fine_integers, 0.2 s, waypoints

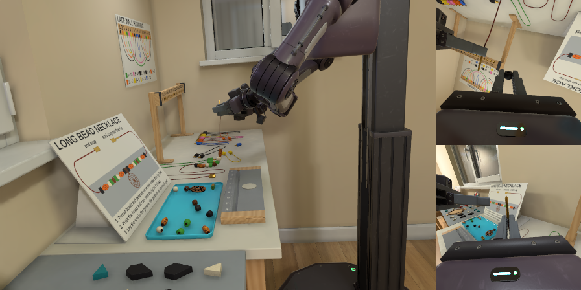R 431 -175 216, 71 71 0, 71 -71 -1, 4. L 433 -91 247, 83 -49 -25, 44 87 -23, 17. Base. Camera 305 1141 417, 11 -96 -24, -99 -9 -8
43129,-17490,21641,-17575,-7189,-17569,375,43322,-9111,24696,2677,18401,-5451,1675,0,0,0

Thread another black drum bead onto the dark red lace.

43163,-17500,21632,-17578,-7191,-17564,0,41989,-12797,26969,4435,16756,-5849,937,-12,16,-1
